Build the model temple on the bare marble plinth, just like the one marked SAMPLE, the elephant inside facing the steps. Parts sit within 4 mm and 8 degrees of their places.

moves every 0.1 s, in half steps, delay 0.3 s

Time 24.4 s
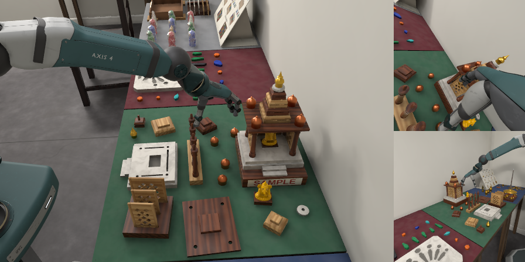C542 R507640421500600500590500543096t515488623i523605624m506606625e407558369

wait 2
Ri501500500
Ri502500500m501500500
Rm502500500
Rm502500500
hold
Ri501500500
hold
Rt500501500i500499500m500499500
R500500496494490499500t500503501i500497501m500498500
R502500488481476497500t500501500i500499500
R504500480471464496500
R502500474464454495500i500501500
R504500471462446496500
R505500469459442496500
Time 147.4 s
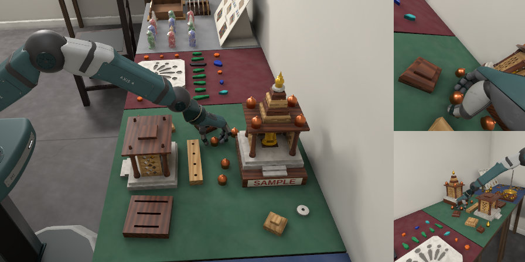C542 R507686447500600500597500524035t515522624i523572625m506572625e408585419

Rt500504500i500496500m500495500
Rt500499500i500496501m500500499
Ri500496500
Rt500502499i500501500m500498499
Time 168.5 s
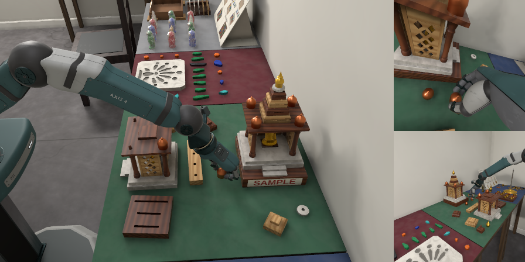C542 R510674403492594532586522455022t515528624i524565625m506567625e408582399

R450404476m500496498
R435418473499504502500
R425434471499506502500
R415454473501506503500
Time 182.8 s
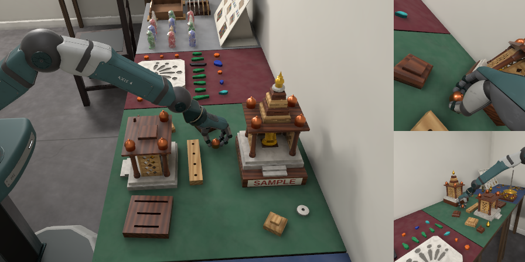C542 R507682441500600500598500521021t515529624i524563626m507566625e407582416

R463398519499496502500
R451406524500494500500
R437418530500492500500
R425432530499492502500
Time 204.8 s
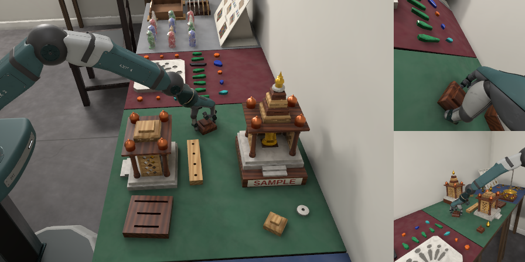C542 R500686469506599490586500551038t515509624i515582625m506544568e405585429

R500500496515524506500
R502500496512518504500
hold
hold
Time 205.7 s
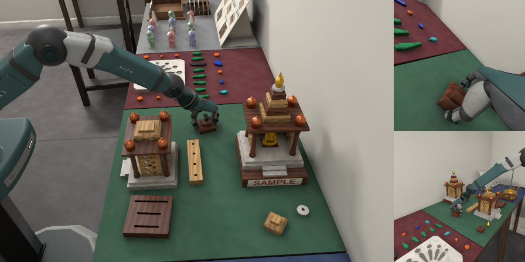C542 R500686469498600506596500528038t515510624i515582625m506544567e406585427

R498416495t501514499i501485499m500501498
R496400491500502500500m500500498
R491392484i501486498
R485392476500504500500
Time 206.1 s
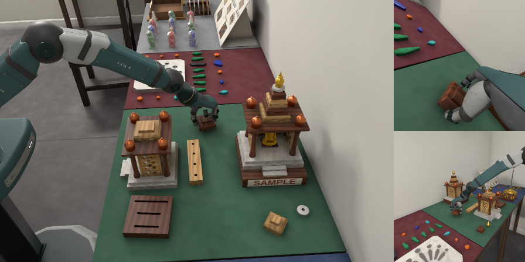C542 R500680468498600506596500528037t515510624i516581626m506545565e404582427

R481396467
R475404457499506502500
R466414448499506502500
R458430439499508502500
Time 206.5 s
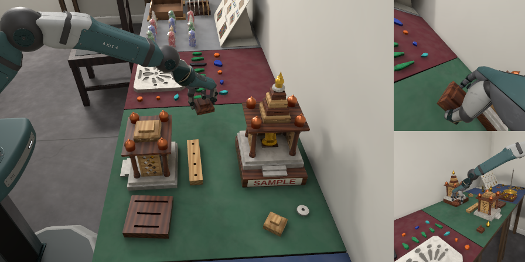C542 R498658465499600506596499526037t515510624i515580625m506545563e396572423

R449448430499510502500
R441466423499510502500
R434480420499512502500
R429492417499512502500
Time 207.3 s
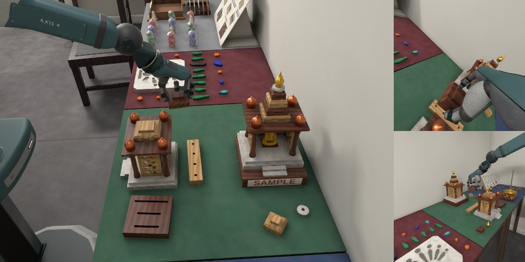C542 R478635439499600506599500514037t515510624i516580625m506545563e370552409

R449518455499508502500
R470518471499506502500
hold
R498502495
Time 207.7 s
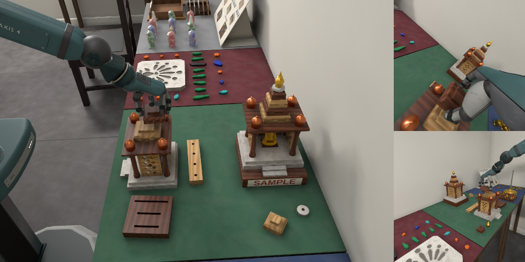C542 R462637424500600507600500506037t515510624i516580625m506545563e355548404

hold
hold
hold
R497502501
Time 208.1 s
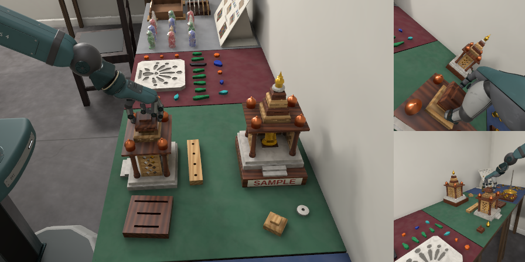C542 R458639421499600507600500503037t515510624i516580625m506545563e352547403

R496502503501500503500
R496508503
R499514502
R499520502
R499520502
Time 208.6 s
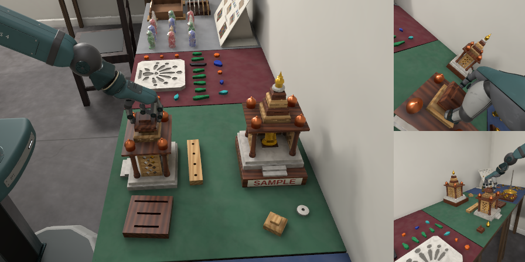C542 R458639421498600507600502503037t515510624i516580625m506545563e352547403

R499514502t502515499
hold
hold
hold
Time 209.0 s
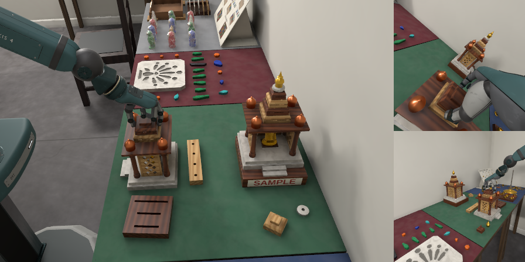C542 R458643421498600507600502503037t515510624i516580625m506545563e354547404

hold
Rt501511499i500490499
Rt500504500i500497500
Rt500499500i500501500
Rt500497500i500503500
Rt500495500i500505500
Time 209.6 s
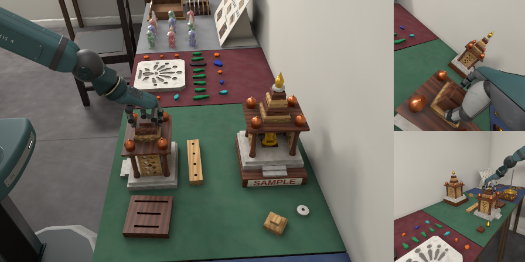C542 R458644421498600507600502503038t516510624i515581625m506545563e354547404

Rt500492500i500509500m500499505
Rt500496500i500507500m500500506
Rm500500506
Rt500501500m500500506
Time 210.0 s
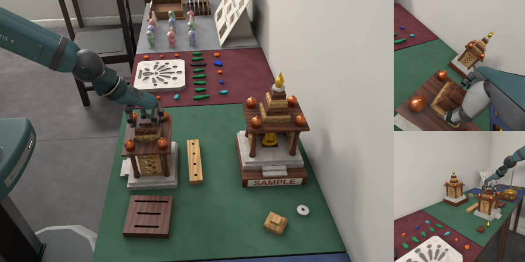C542 R458644422498600507600502503044t515506624i515585625m506545563e354547404

Rm500499505
hold
hold
hold
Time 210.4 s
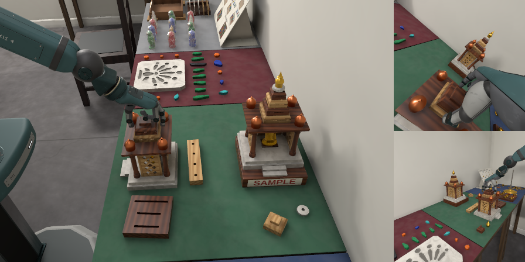C542 R458644422498600507600502503049t515503624i515591625m506544572e354547404

R501476498
R506452497500502500500
R524442490503506499500
R543448482503510499500
R570468471504514500500
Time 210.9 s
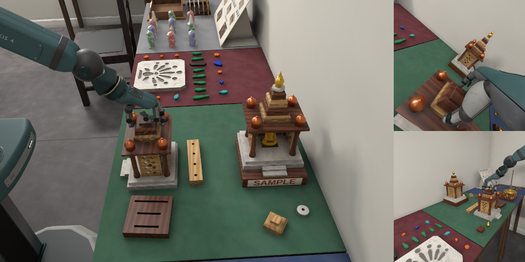C542 R458642421498600507600502503049t515503624i515591625m506543574e353547404

R587486460505518498500
R597500450505520498500
R596510447506520497500
R589528448506518497500
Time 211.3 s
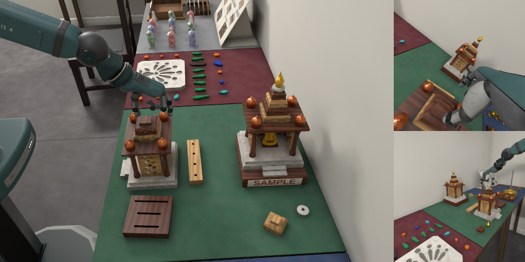C542 R466632418499600509600502496049t515503624i515591625m506543574e356548403

R579550449506518497500i500499500
R564574457504514497500
R547594466504510497500
R530604477502506496500
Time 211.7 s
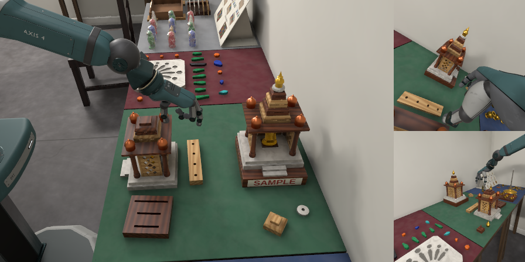C542 R486634409501599514598502482049t515503624i515591625m506543574e373553402

R517602484502504496500
R507584490
R502560496
R498532499
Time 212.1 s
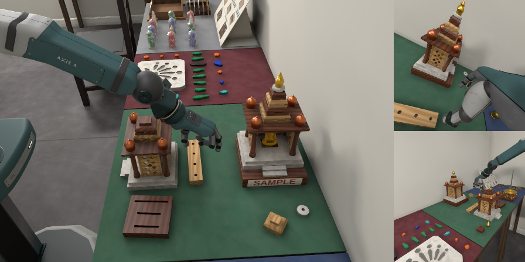C542 R497652402503599516597501475048t515503624i515590625m506543574e387561400

hold
hold
R500500500500500500500
B501500500
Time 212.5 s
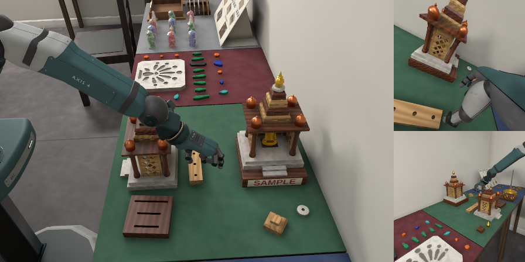C542 R498665401504599516596501474048t515503624i515590625m506543574e393566399

B509500499
B521500498
B530500498
B526500499
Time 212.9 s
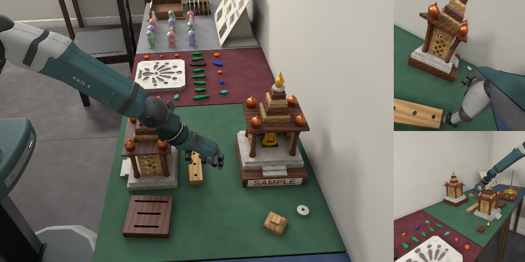C542 R498665401504599516596501474048t515503624i515590625m506543574e393566399

B513500499
hold
hold
hold
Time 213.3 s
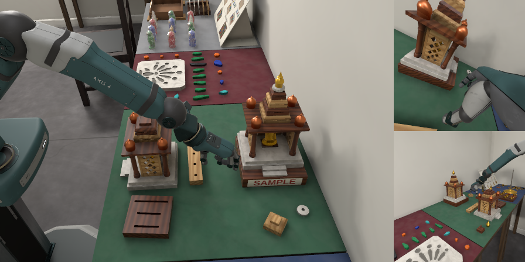C542 R509666400504599516596501473048t515503624i515590625m506543574e403566399

hold
hold
hold
hold
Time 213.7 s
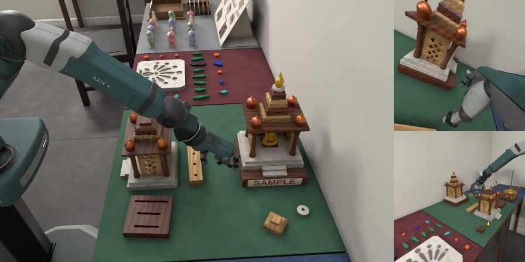C542 R509665400504599516596501473048t515503624i515590625m506543574e404566399

R519500485501504498500
R537500468503508499500
R558500450504514500500
R572502436505516498500
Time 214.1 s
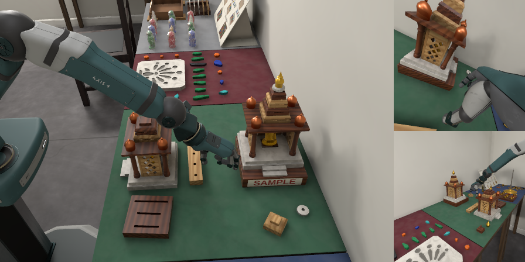C542 R509665400504599517596500473048t515503624i515590625m506543574e404566399

R577502428505518496500
R575502422505518496500
R573506419505518496500
R571516418505518496500
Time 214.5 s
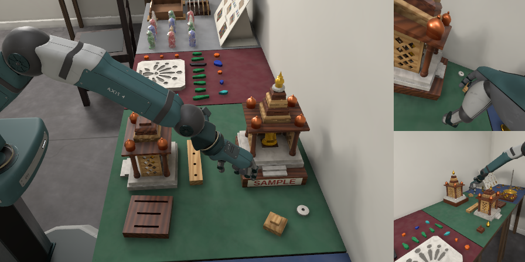C542 R522665389506598519593501464048t515503624i515590625m506543574e411573396

R564532423505518496500
R552544432505514496500
R532548453502510496500
R515544476
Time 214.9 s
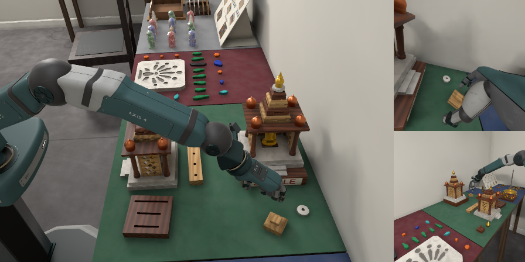C542 R538668373511597522588501452048t515503624i515590625m506543574e421587389

R505528491
R502510496
hold
hold
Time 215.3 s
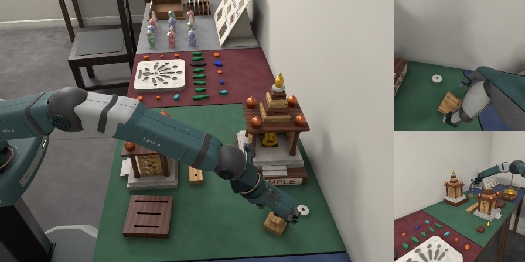C542 R544677366513596523585501447048t515503624i515590625m506543574e427602384

hold
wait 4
R500520500t500504500i500495500
R500540500501500498500
R502546501t500504500
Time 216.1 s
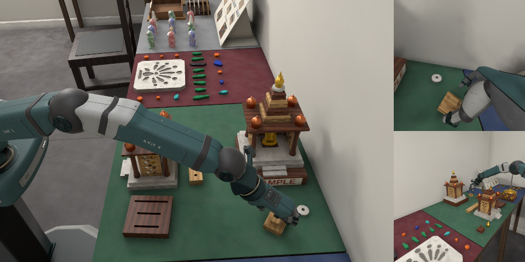C542 R544677365514596523585500447048t515503624i515590625m506543574e427603384

R500536500t500503500i500497500
R500520500500500500500t500509500i500491500m500500498
Rt500502500i500498500m500501500
Rt500499500i500503500m500500501
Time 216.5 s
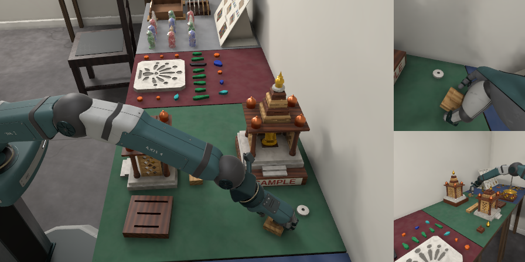C542 R544685365514596523585500447042t515507624i515585625m506543574e428606384

hold
Rt500504500i500495500m500500501
Rt500504500i500495500
Rt500504500i500495500
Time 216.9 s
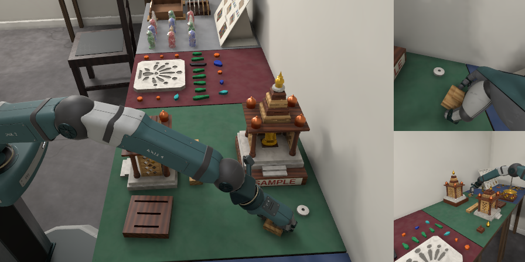C542 R544686365514596523585500447038t515510625i515583625m506543574e429607384

Rt500504500i500495500
Ri500495500
Rt500504500i500495500
Rt500501500i500498500
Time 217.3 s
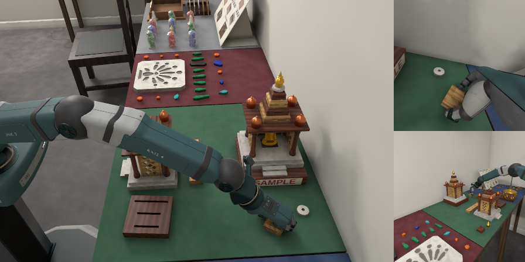C542 R544686365514596523585500447033t515513625i515579626m506544574e429607384

Rt500505499i500495499m500500497
hold
Rt500506499i500494499m500500497
Rm500500497
Rm500500497
Rm500500497
hold
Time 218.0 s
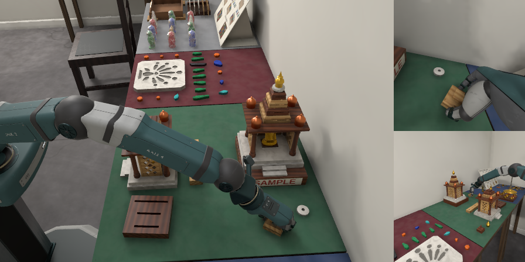C542 R544686365514596523585500447029t515515624i515575625m506544571e429607384

R502500501494490503500m500500498
R501498503487482507500
R503498504484476509500
R503498504484476509500
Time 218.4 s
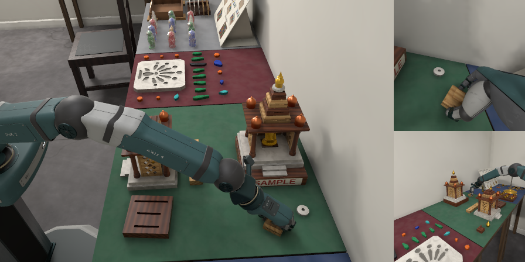C542 R544686365514596522585500447029t515515624i515575625m506544568e429607384

R503500504483476507500
R501500503484478505500
hold
R501500503497496501500
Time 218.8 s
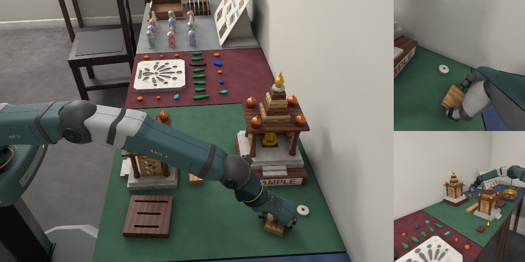C542 R544686366505599512593500462029t515515624i515575625m506544567e430611384

hold
R500500500
R498496499t500507499i501492499
R498478499t500512499i502488498m500501499
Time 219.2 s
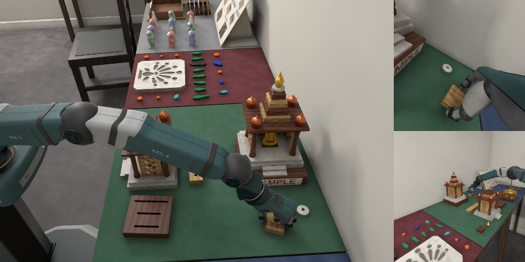C542 R544686366503600507595500470029t515515624i515575625m506544567e430612385

R499454502t500514499i502486498m500501498
R498424504t501514498m500500497
R494404508500498500500m500500497
R486392513
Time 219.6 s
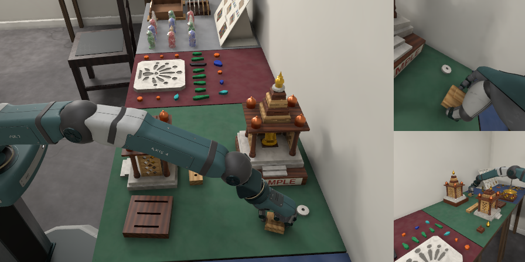C542 R544683366503600507595500470029t515516624i515575625m506544566e430611385

R481392519
R473394529500496500500
R467402537499494502500
R457410547499494502500
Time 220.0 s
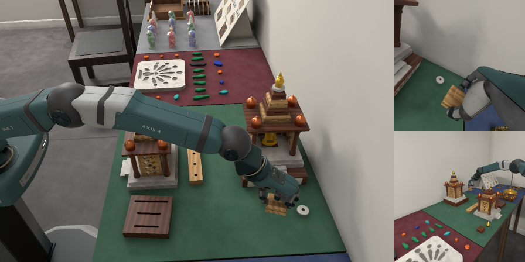C542 R542663368503600507596499471028t515516624i515575625m506544563e427600386

R448420556501494503500
R438430562502492501500
R431442565500492500500
R422456570502490501500
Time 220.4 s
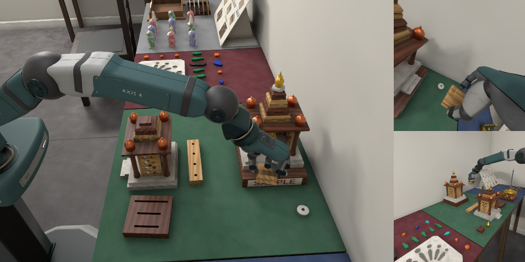C542 R534643376503600507597499474028t515516624i515575625m506544563e419584390

R417466571501490503500
R412478571501490503500
R409486569501490503500
R406494566501490503500
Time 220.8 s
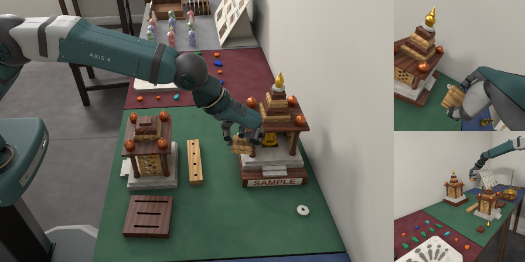C542 R519632390503600507598499480028t515516624i515575625m506544563e404567396

R405498565499488502500
R402500561499488502500
R399502558501490503500
R397504554501490503500
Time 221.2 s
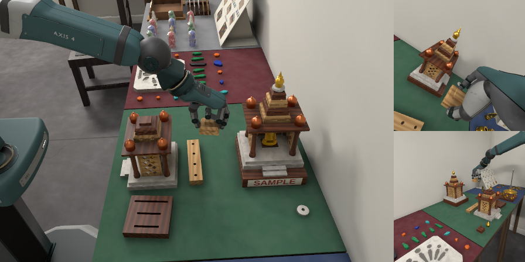C542 R500630403502600507599499488028t515516624i515575625m506544563e387555401

R397506549501490503500
R397508545501488503500
R402510539500490500500
R422514531502492501500
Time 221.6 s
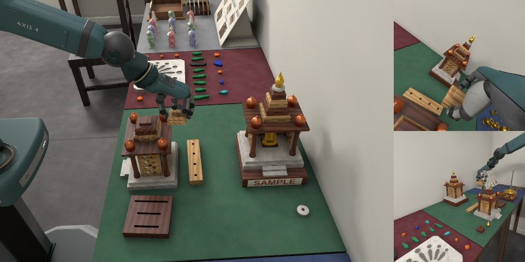C542 R478630414501600507600499496028t515516624i515575625m506544563e368548403

R446516521501494503500
R474512511
hold
hold
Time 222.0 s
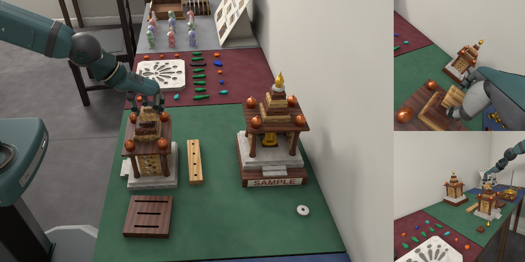C542 R460632420501600508600499502028t515516624i515575625m506544563e351546402

R501500503
hold
hold
R499504502501502498500
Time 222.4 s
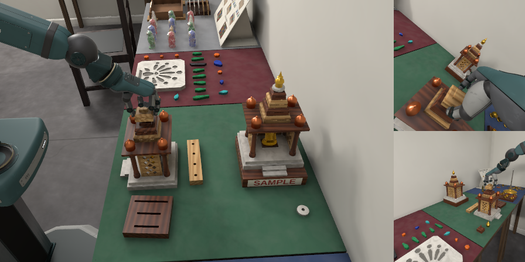C542 R458633421500600508600500503028t515516624i515575625m506544563e349546402

R498508504504502497500
R498512504
R501516503
R501520498
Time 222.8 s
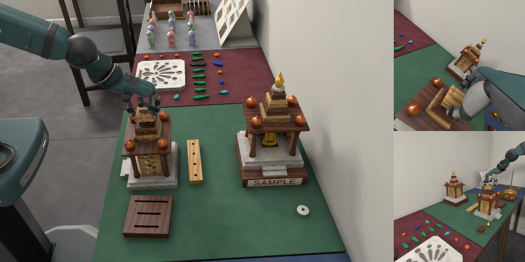C542 R458634422500600508600499502028t515516624i515575625m506544563e349546402

R501518498
R499510497
hold
hold
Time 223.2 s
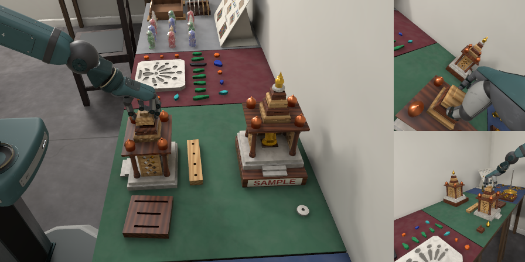C542 R458638422501600509600499502028t515516624i515575625m506544563e350546402

R500500500
Rt502510499i501489498
Rt500503500i500496500
Rt500499500i500501500
Rt499497500i500503500
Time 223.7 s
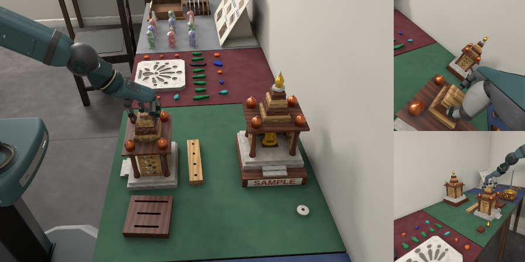C542 R458638422501600509600499502028t515516624i515575625m506544563e351546402

Rt500495500i500505500
Rt500492500i500509500m500499505
Rt500496500i500507500m500500506
Ri500503500m500500506
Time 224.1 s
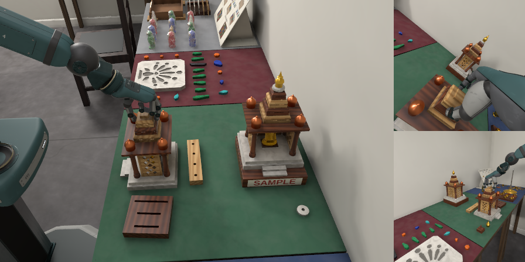C542 R458638422501600509600499502031t515514624i515577626m506544563e351546402

Rm500500506
Rm500499505
Rm500500504
hold
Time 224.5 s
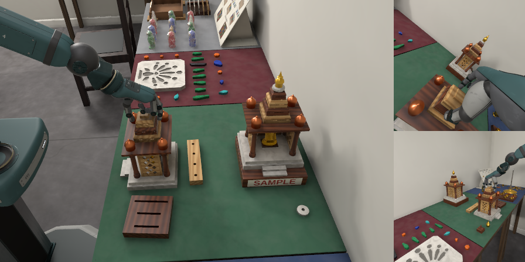C542 R458638422501600509600499502040t515509624i515585626m506544569e351546402

hold
R500478500500500500500
R500458500
R498448499
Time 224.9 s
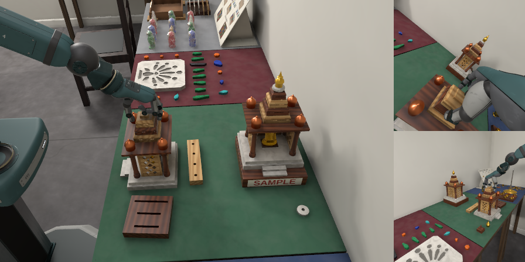C542 R458638422501600509600499502040t515509624i515584626m506544574e351546402

R498456499
R500472500
hold
hold
